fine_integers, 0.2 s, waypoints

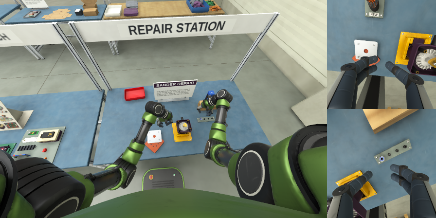R 545 -361 138, -1 -4 -100, -33 -94 5, 40, tips 0 -29 145, 12 28 147, -12 28 147. L 445 -37 182, 0 5 -100, 3 -100 -5, 17, tips 0 18 145, 12 -17 147, -12 -17 147. Base. Head -4 58. Camera 103 -7 944, 53 -4 -85, -7 -100 0
54508,-36086,13791,30521,-5213,-112,3973,0,-2906,14529,1152,2751,14696,-1151,2803,14680,44525,-3712,18214,-30953,-497,5,1703,0,1758,14528,1151,-1652,14670,-1152,-1657,14669,0,0,0,-687,10130

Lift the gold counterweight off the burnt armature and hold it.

52120,-31798,17390,30415,-6216,-60,3965,0,-2916,14524,1152,2763,14690,-1151,2745,14671,44538,-3703,18216,-30954,-497,-2,1751,0,1785,14536,1152,-1687,14681,-1152,-1692,14681,1,13,2,-697,10133
